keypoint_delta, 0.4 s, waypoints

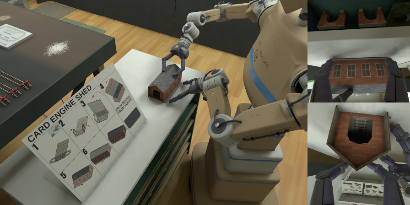R 74 715 890, -46 53 -72, 86 6 -51, 43, tips 0 -31 145, 0 28 145. L 118 787 827, -64 67 38, -51 0 -86, 126, tips 0 75 146, 0 -74 147. Base. Camera 807, 0 72 69, 100 0 0

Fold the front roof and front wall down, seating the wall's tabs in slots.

R504471502490500507510502495t500495501i500507502 L522487478500503512512501504t500499500i500500500 B500499500
